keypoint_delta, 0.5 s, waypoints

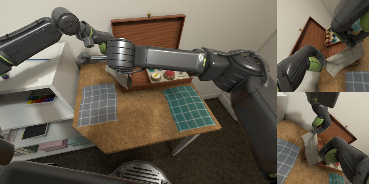R -58 341 389, 0 98 21, -2 -21 98, 0, tips 16 43 122, 22 51 126, 3 47 125, -13 47 121, -27 49 109. L -129 343 489, 3 99 15, -80 11 -59, 0, tips 19 -44 122, 20 -57 126, 6 -48 126, -13 -47 122, -28 -49 110. Base. Head 9 52. Camera 513, 0 79 62, 100 0 0

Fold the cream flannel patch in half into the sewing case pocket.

R449505534508499507518498505t503526487i497481491m502491495r500500500l500501500 L488505550506498511510497505t500481490i499517493m498507495r500499500l500500500 B500500500
